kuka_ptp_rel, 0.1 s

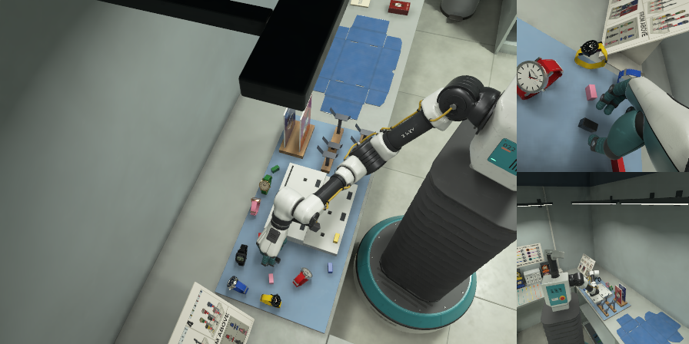R joints 21 27 83 32 -68 -10, 545 -403 66, 0 0 -100, 99 11 0, 40, tips 14 19 124, 24 74 125, 6 74 125, -10 40 66, -21 39 60. Torso joints 450. Base. Camera 870 -93 1397, -34 -36 -87, -63 77 -7

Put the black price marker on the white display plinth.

PTP_REL {A1 0.23, A2 0.13, A3 -0.48, A4 0.88, A5 0.04, A6 -1.29}
GRIP(38.2)
SET_thumb({thumb_x 0.5, thumb_y 2.5, thumb_z 0.0})
SET_index({index_x 0.0, index_y -2.5, index_z 0.0})
SET_middle({middle_x 0.0, middle_y -2.0, middle_z 0.0})
